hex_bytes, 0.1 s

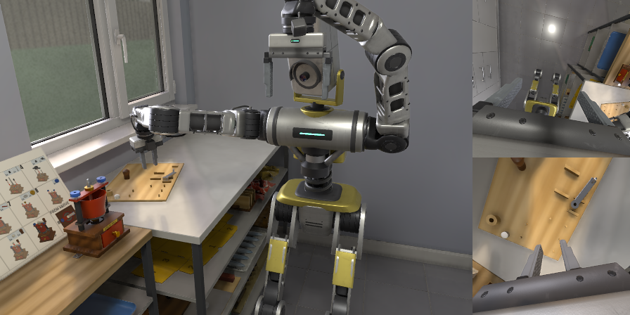R -349 494 1364, -2 98 17, 81 -9 58, 35. L 125 139 808, 0 100 0, -93 0 36, 110. Base. Camera 624, -1 33 94, 100 3 0

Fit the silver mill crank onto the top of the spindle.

86A87985A7DA8008E9AF4800800800800800800000800800800
